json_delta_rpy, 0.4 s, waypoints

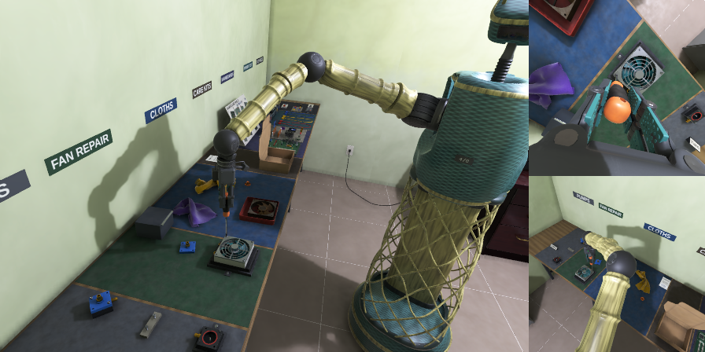R 822 -652 232, 1 0 -100, 66 75 1, 30. Base. Camera 1503 1 858, -71 -51 -48, -61 79 6

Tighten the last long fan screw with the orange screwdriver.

{"arm": {"position": {"x": -0.3, "y": -2.4, "z": -2.8}, "rotation": {"roll": 0.4, "pitch": 0.7, "yaw": -51.4}, "grip": 0.00}, "base": {"forward": -0.1, "left": 0.0, "turn_left": 0.0}}
